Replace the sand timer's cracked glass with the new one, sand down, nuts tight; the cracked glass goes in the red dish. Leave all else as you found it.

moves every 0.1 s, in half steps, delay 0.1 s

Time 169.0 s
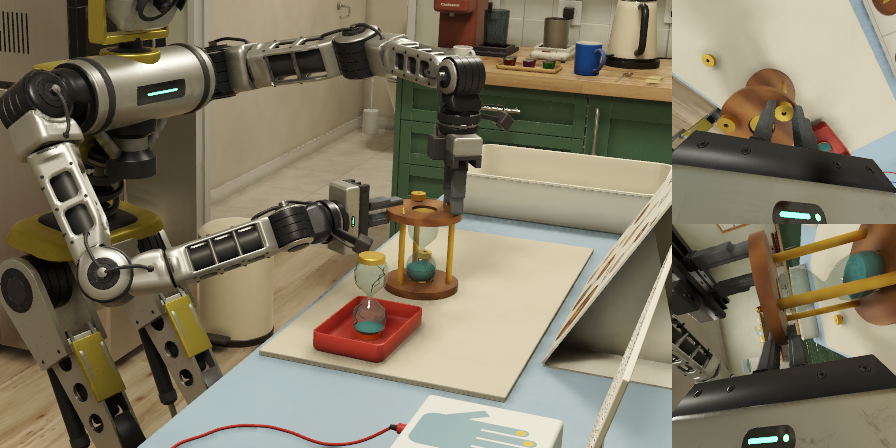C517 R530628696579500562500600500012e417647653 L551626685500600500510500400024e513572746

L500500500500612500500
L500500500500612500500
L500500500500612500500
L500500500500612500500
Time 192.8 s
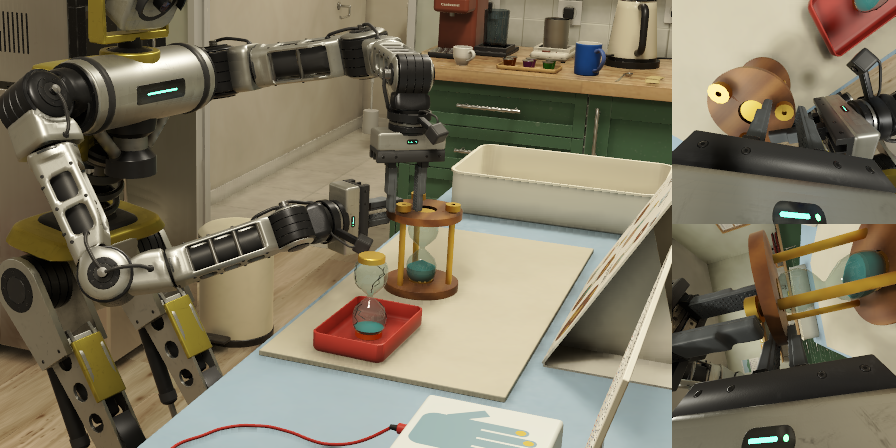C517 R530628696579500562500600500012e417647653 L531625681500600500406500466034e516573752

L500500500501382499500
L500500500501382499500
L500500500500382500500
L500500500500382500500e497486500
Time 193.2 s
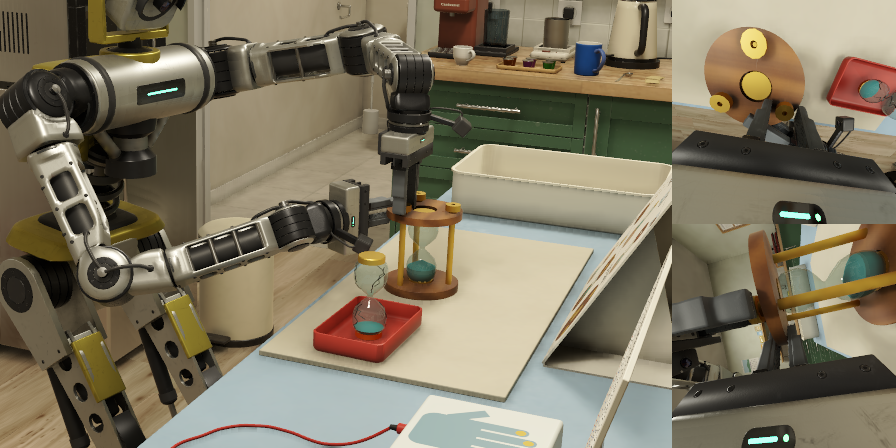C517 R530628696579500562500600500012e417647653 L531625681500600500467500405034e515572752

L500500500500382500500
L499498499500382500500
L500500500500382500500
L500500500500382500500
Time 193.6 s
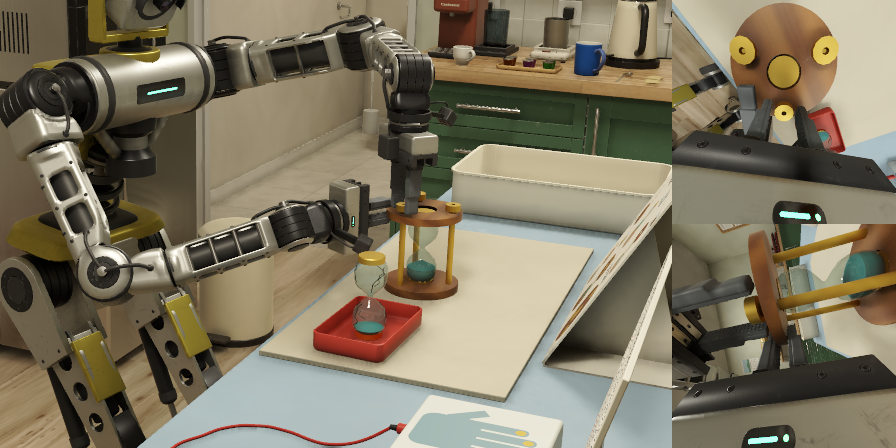C517 R530628696579500562500600500012e417647653 L531625681500600500553500415034e515569752

L500500500501382501500
L500500500501386501466
L500500500501422499500
hold
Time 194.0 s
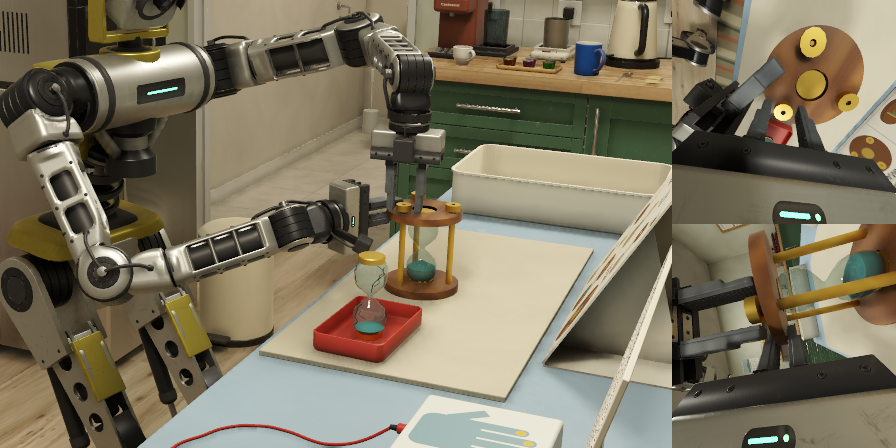C517 R530628696579500562500600500012e417647653 L531625681500600500599500483034e514567752

L500500500500494500500
hold
hold
L503500500500504500500
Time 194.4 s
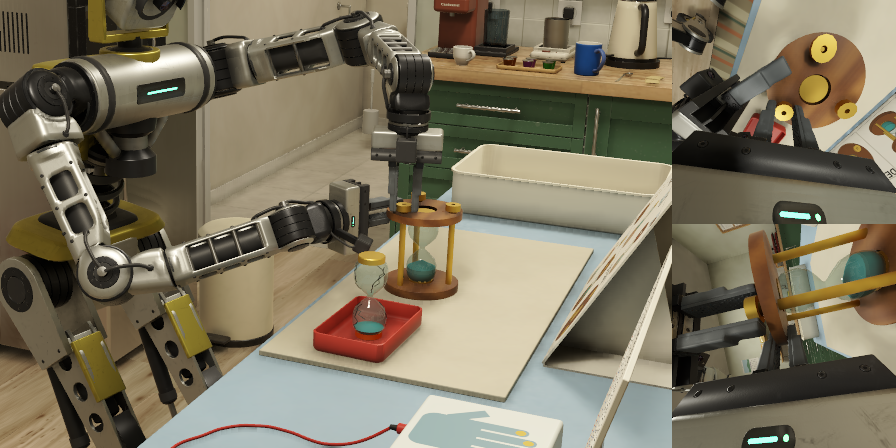C517 R530628696579500562500600500012e417647653 L531625681500600500600500490023e514567752

L503500500500540500500
L501500499500588500500
L500500500499612501500
L500500500499618501500
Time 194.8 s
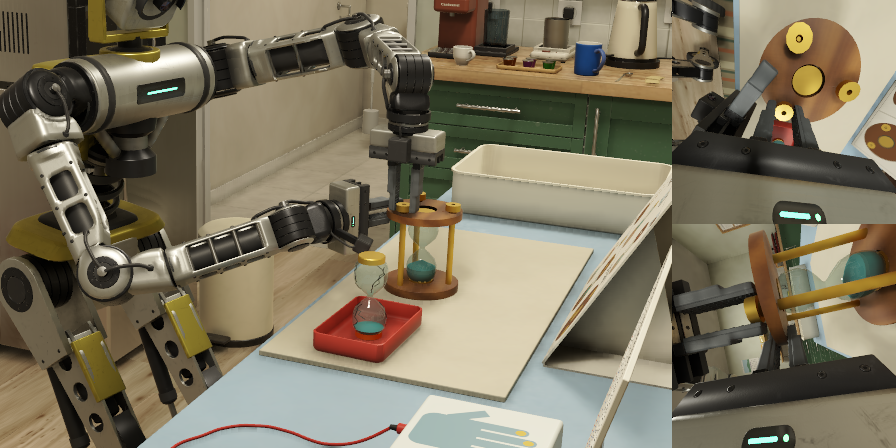C517 R530628696579500562500600500012e417647653 L531625681500600500586500450023e514568752

L500500500500620500500
L501500501500618500500
L501500501500618500500e500502500
L501500501500618500500
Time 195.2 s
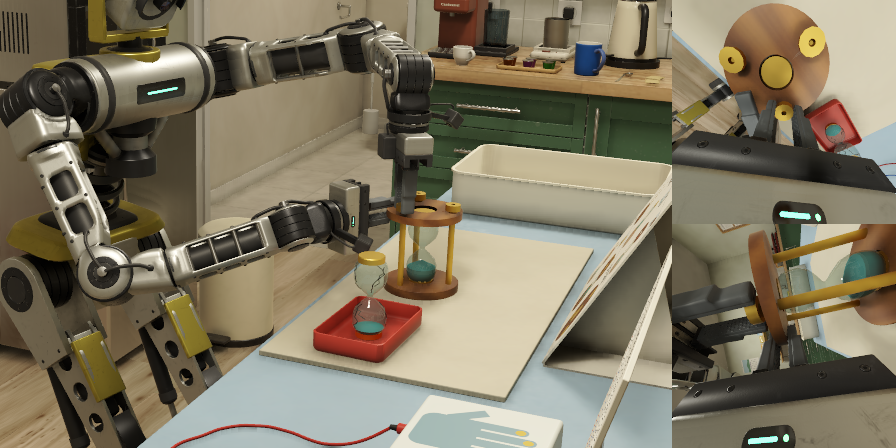C517 R530628696579500562500600500012e417647653 L531625681500600500515500401023e515571752

L500500500500618500500
L501500501500618500500
L501500501499618501500
L501500501499618501500
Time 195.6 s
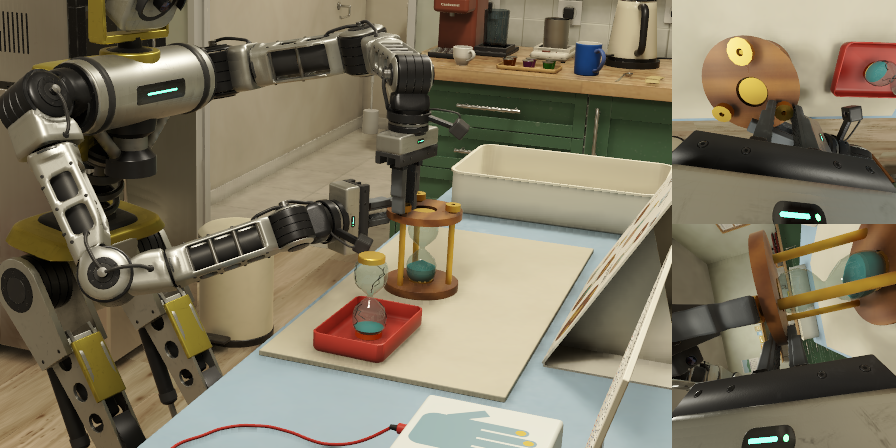C517 R530628696579500562500600500012e417647653 L531625681500600500432500427023e515572752

L501500501499618501500
L501500501500618500500
L501500501500618500500
L501500501500618500500
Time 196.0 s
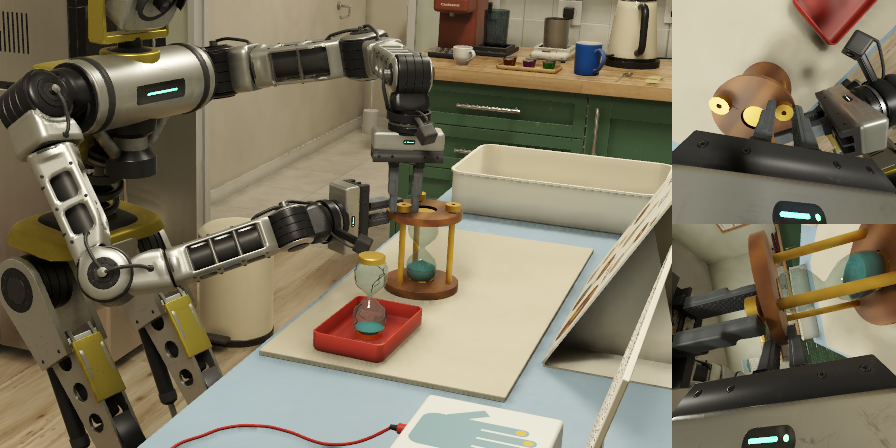C517 R530628696579500562500600500012e417647653 L531625681500600500400500507023e516574752

L501500501500618500500
L501500501500618500500
L501500501499618501500
L501500501499618501500e501500499
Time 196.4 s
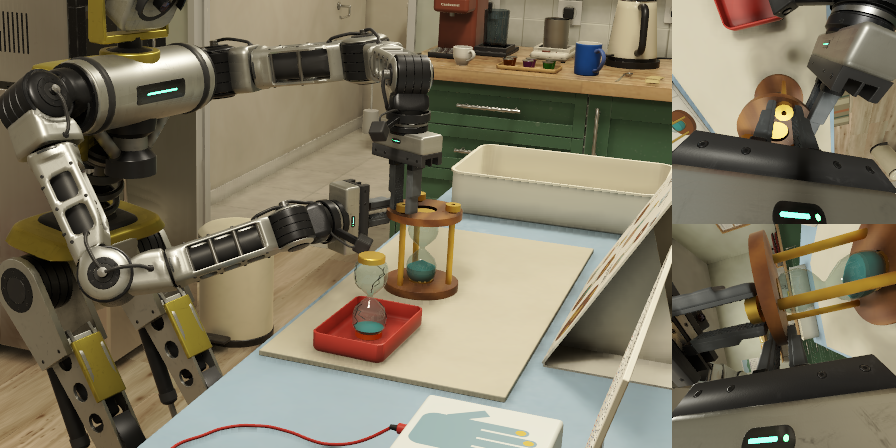C517 R530628696579500562500600500012e418647653 L531625681500600500443500582023e516576752

L501500501500616500500
L503500500500616500500
L503500500500618500500
L503500500499618499500
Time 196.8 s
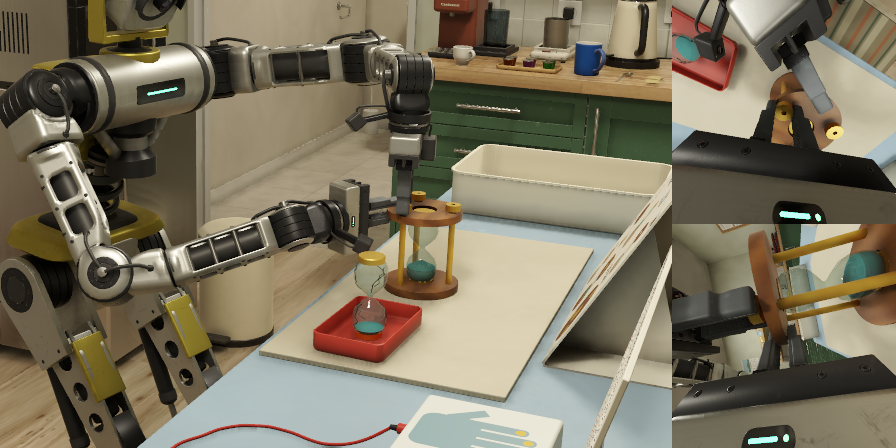C517 R530628696579500562500600500012e417647653 L531625681499600500527500596023e516576752

L503500500499618499500
L503500500500616500500
L503500500500578500500
L503500500500530500500
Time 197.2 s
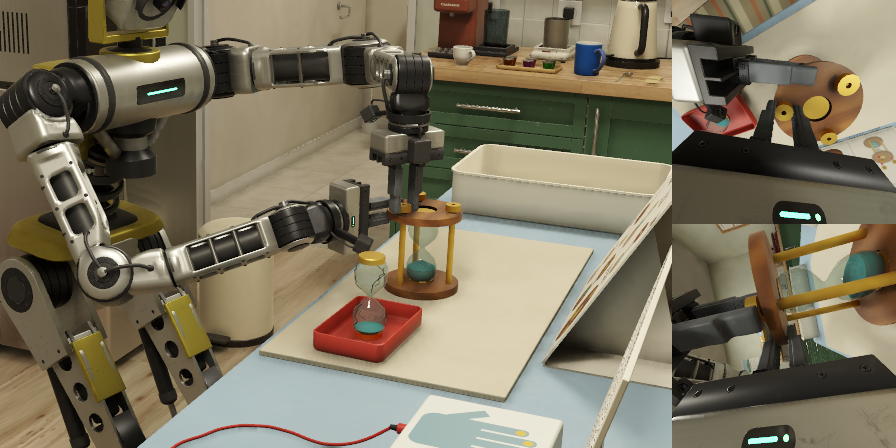C517 R530628696579500562500600500012e418647653 L531625681500600500590500543023e516577752

hold
hold
L500500500500500500500
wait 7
L500500500500500500511
hold
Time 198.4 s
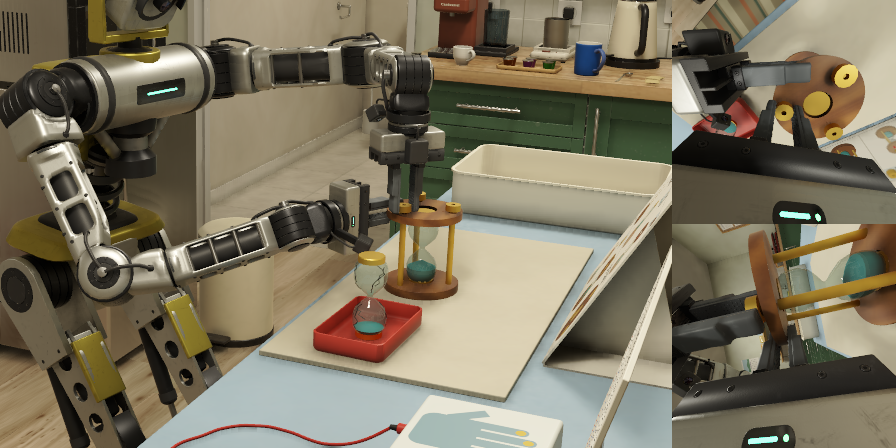C517 R530628696579500562500600500012e417647653 L531625681500600500593500537023e516578752

hold
hold
L500500500500494500500
L500500500500456500500
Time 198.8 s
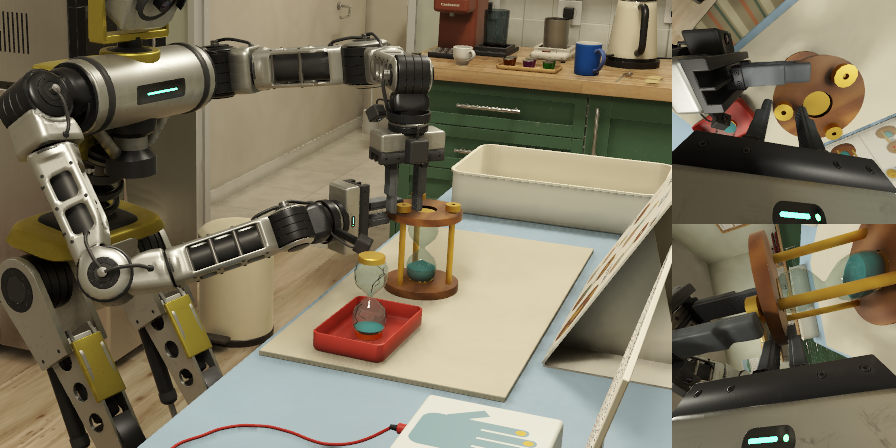C517 R530628696579500562500600500012e417647653 L531625681500600500593500537034e516578752

L500500500500414500500
L500500500500394500500
L500500500500388500500
L500500500500388500500
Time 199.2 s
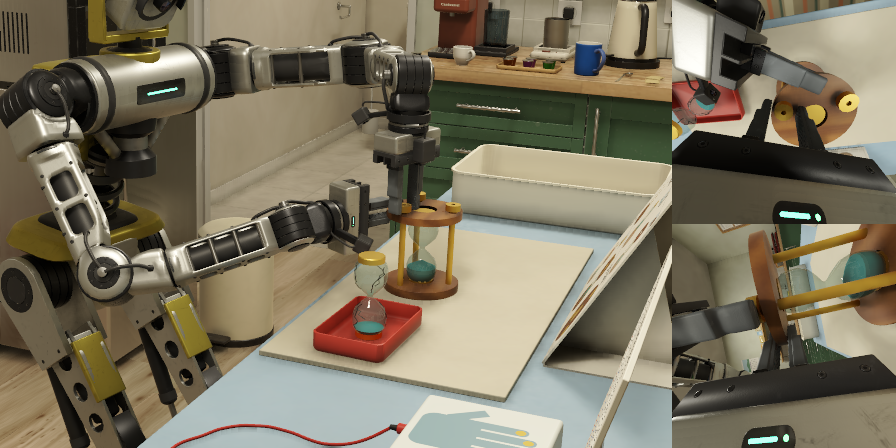C517 R530628696579500562500600500012e417647653 L531625681500600500561500579034e516577752

L501500501500388500500
L500498500500388500500
L500498500500388500500
L500500500501388499500
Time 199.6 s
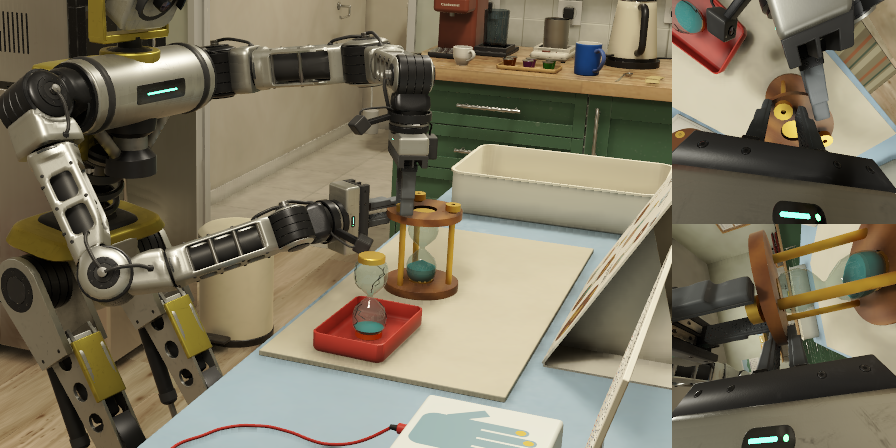C517 R530628696579500562500600500012e417647653 L531625682500600500480500598034e516577752

L500500500501388499500
L499500499500388500500
L500500500500388500500e499488501
L500500500500388500500
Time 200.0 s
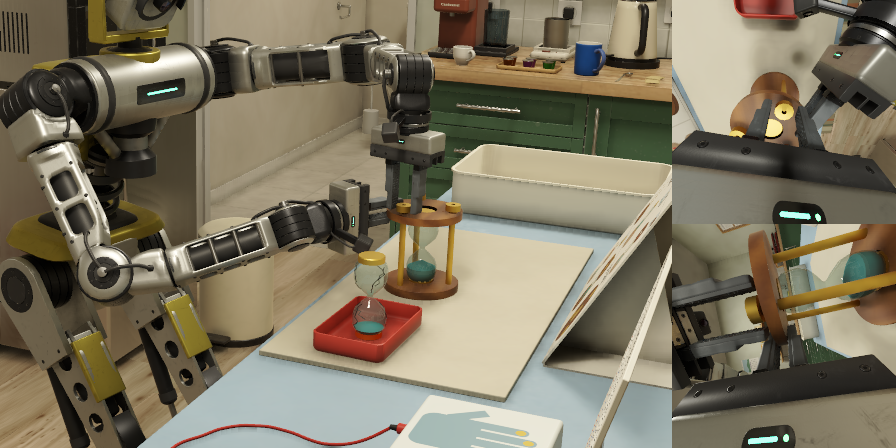C517 R530628696579500562500600500012e417647653 L531625681500600500413500550034e516576752

L500500500501388499500
L501500499501388499500
L500500500500388500500
L500500500500388500500
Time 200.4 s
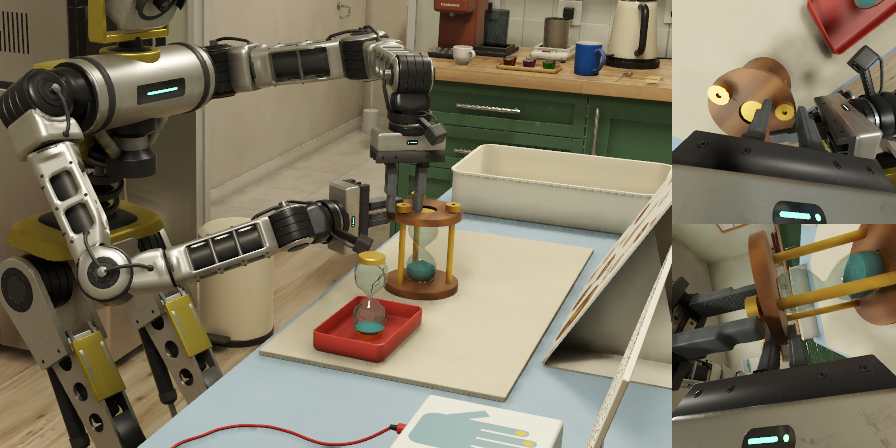C517 R530628696579500562500600500012e417647653 L531625681500600500405500468034e516574752

L500500500501386499500
L500500500501388499500
L500500500500388500500
L500500500500388500500
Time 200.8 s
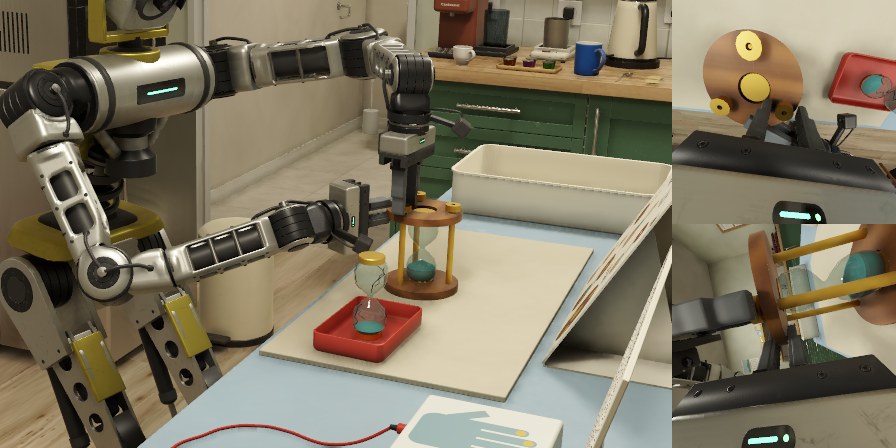C517 R530628696579500562500600500012e417647653 L531625681500600500461500408034e516573752

L500500500500388500500
L500500500500388500500
L500500500501388499500e494482500
L500500500501388499500
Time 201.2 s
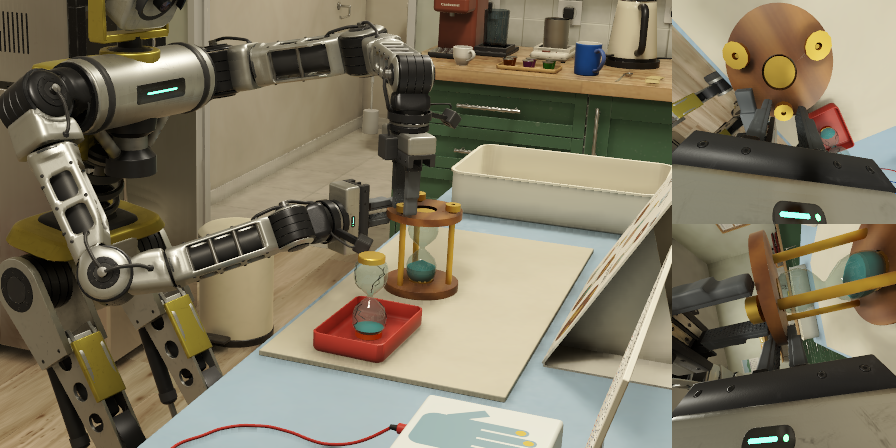C517 R530628696579500562500600500012e417647653 L531625681500600500544500410034e515572752

L500498500500392500466
L499500501500430500500
L500500500500474500500
hold
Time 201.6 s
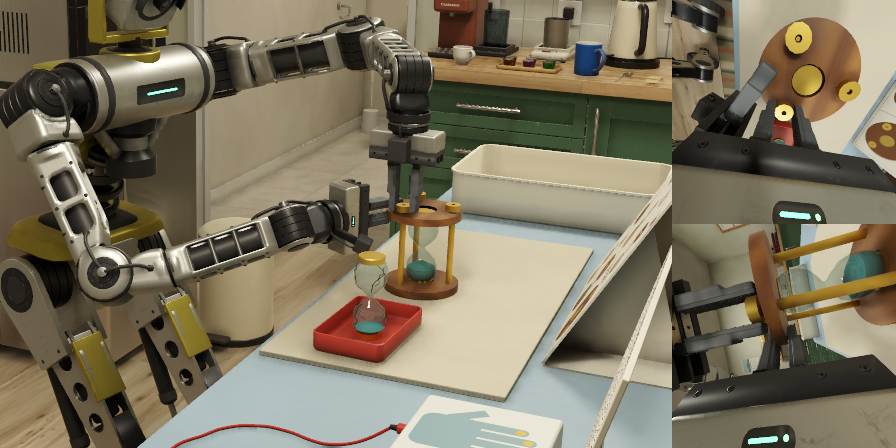C517 R530628696579500562500600500012e417647653 L531625681500600500592500461024e515569752

L500500500500506500500
L500500500500544500500
L500500500500586500500
L500500500500608500500
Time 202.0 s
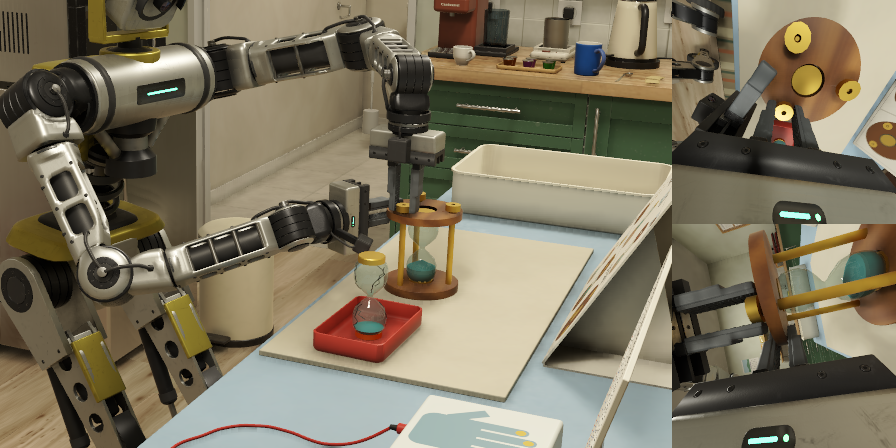C517 R530628696579500562500600500012e417647653 L531625681500600500587500451023e515569752

L500500500500612500500
L500500500500612500500
L500500500499612501500
L500500500499612501500
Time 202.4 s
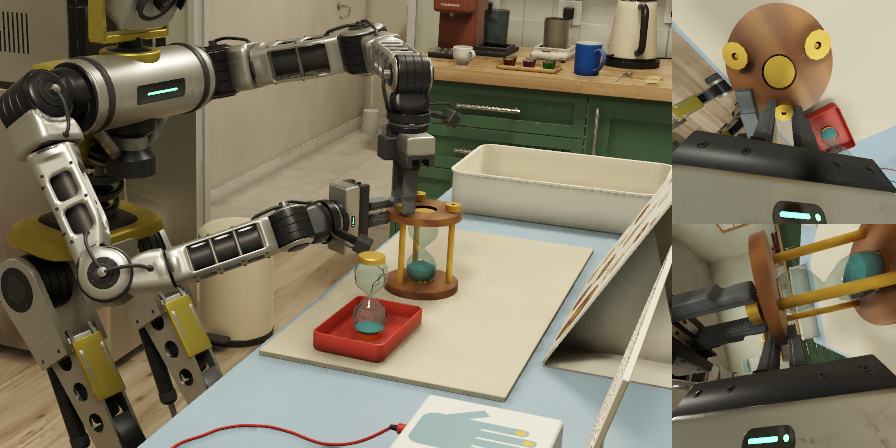C517 R530628696579500562500600500012e417647653 L531625681500600500523500403023e515572752

L501500501500612500500
L501500501500612500500
L501500501500612500500
L501500501500612500500
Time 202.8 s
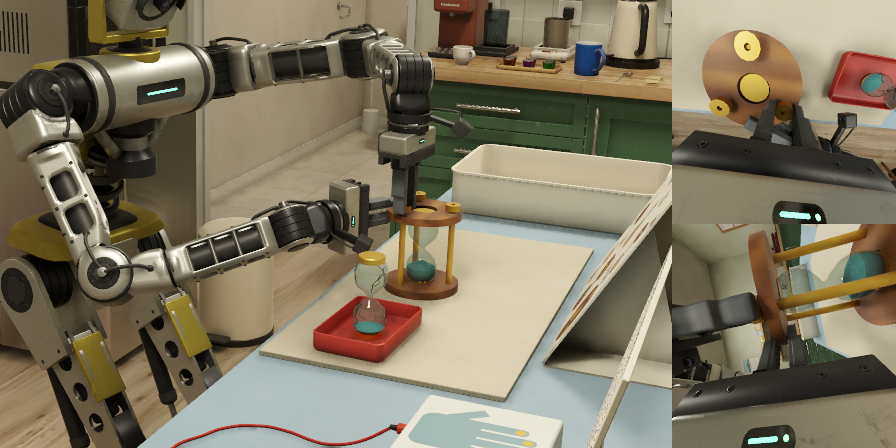C517 R530628696579500562500600500012e417647653 L531625681500600500442500419023e516574752

L501500501500614500500
L501500501500614500500
L501500501500612500500
L501500501500612500500
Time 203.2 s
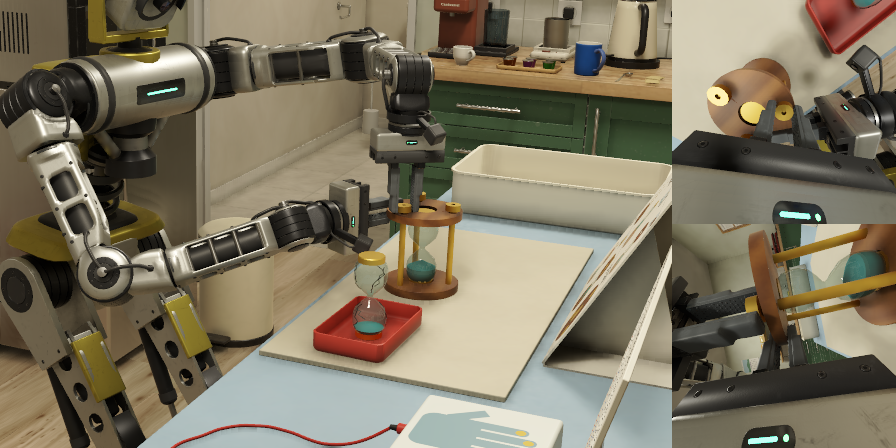C517 R530628696579500562500600500012e417647653 L531625681500600500401500490023e516575752

L501500501499614501500
L501500501499614501500
L501500501500614500500e500498500
L501500499500614500500
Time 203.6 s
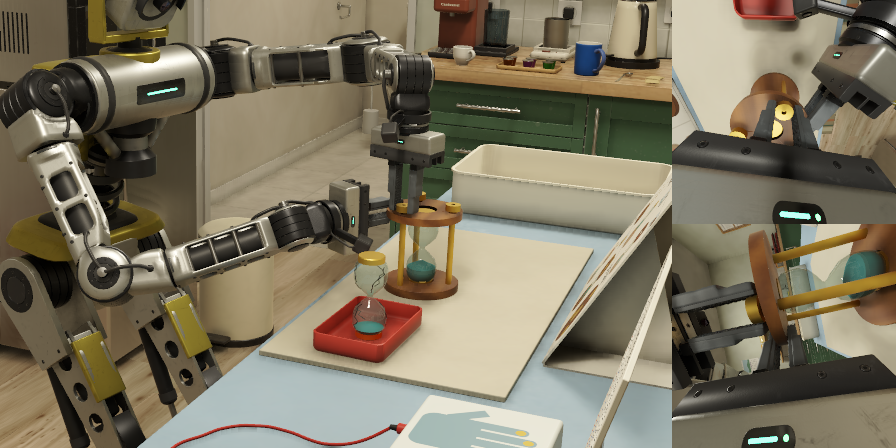C517 R530628696579500562500600500012e417647653 L531625681500600500426500568023e516577752

L501500499500614500500
L500500500500614500500
L500500500500614500500
L500500500500616500500
